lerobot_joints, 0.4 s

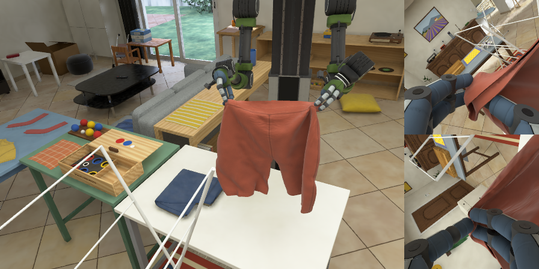R joints 1 9 117 16 -29 -169, 699 -166 1341, 81 36 -47, -56 25 -79, 0, tips 0 -6 141, 12 7 144, -12 6 145. L joints 10 20 110 -132 100 -167, 698 170 1342, 89 -40 -21, -41 -56 -71, 0, tips 0 5 142, 12 -7 144, -12 -6 144. Torso joints 841. Base. Camera 1729 155 1852, -79 -33 -52, -34 94 -9
{"right_j1.pos": 1.1, "right_j2.pos": 9.1, "right_j3.pos": 117.3, "right_j4.pos": 16.3, "right_j5.pos": -28.6, "right_j6.pos": -169.3, "right_grip.pos": 0, "right_thumb_x.pos": 0.0, "right_thumb_y.pos": -6.0, "right_thumb_z.pos": 141.3, "right_index_x.pos": 11.5, "right_index_y.pos": 6.7, "right_index_z.pos": 144.1, "right_middle_x.pos": -11.5, "right_middle_y.pos": 6.5, "right_middle_z.pos": 144.7, "left_j1.pos": 9.8, "left_j2.pos": 20.4, "left_j3.pos": 110.4, "left_j4.pos": -132.3, "left_j5.pos": 100.0, "left_j6.pos": -167.2, "left_grip.pos": 0, "left_thumb_x.pos": 0.0, "left_thumb_y.pos": 5.3, "left_thumb_z.pos": 141.5, "left_index_x.pos": 11.5, "left_index_y.pos": -6.8, "left_index_z.pos": 144.2, "left_middle_x.pos": -11.5, "left_middle_y.pos": -6.2, "left_middle_z.pos": 143.9, "t1.pos": 840.6, "forward.pos": 0.0, "left.pos": 0.0, "turn_left.pos": 0.0}

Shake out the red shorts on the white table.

{"right_j1.pos": 1.7, "right_j2.pos": 9.1, "right_j3.pos": 120.4, "right_j4.pos": 16.1, "right_j5.pos": -31.5, "right_j6.pos": -168.5, "right_grip.pos": 0, "right_thumb_x.pos": 0.0, "right_thumb_y.pos": 13.6, "right_thumb_z.pos": 129.6, "right_index_x.pos": 11.5, "right_index_y.pos": -9.9, "right_index_z.pos": 135.7, "right_middle_x.pos": -11.5, "right_middle_y.pos": -10.6, "right_middle_z.pos": 135.3, "left_j1.pos": 10.5, "left_j2.pos": 20.8, "left_j3.pos": 113.1, "left_j4.pos": -131.4, "left_j5.pos": 102.4, "left_j6.pos": -165.3, "left_grip.pos": 0, "left_thumb_x.pos": 0.0, "left_thumb_y.pos": -13.7, "left_thumb_z.pos": 130.2, "left_index_x.pos": 11.5, "left_index_y.pos": 9.8, "left_index_z.pos": 135.7, "left_middle_x.pos": -11.5, "left_middle_y.pos": 10.0, "left_middle_z.pos": 135.7, "t1.pos": 840.1, "forward.pos": 0.0, "left.pos": 0.0, "turn_left.pos": 0.0}
